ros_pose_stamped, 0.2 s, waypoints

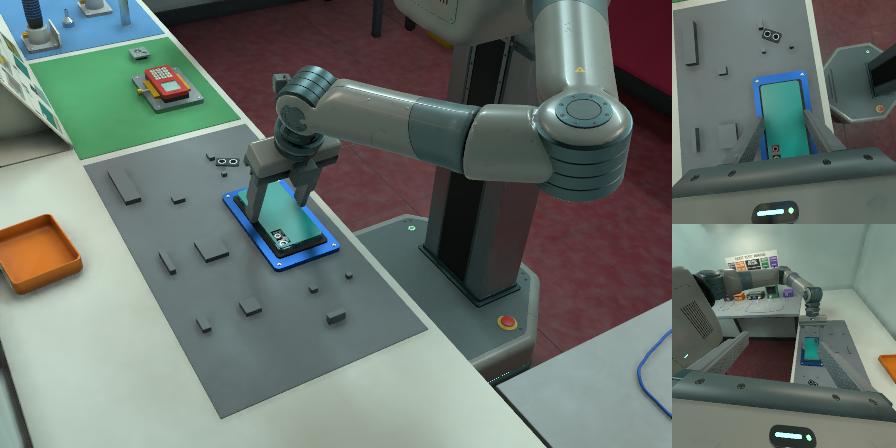R 468 -100 341, -21 91 -37, 96 11 -27, 128. L 526 196 35, 0 -39 -92, -100 0 0, 73. Base. Camera 934 1023 754, -41 -66 -63, -86 50 4
right_pose: {position: {x: 0.4683, y: -0.0998, z: 0.3414}, orientation: {x: -0.604, y: -0.565, z: -0.281, w: 0.487}}
right_gripper: {position: 0.1280}
left_pose: {position: {x: 0.5257, y: 0.1958, z: 0.0350}, orientation: {x: 0.693, y: -0.693, z: 0.139, w: 0.140}}
left_gripper: {position: 0.0732}
base: {forward: 0.0000, left: 0.0000, turn_left: 0.000}

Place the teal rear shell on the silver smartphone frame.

right_pose: {position: {x: 0.4683, y: -0.0996, z: 0.3414}, orientation: {x: -0.604, y: -0.565, z: -0.282, w: 0.487}}
left_pose: {position: {x: 0.5259, y: 0.1954, z: 0.0341}, orientation: {x: 0.693, y: -0.693, z: 0.139, w: 0.140}}
left_gripper: {position: 0.0882}
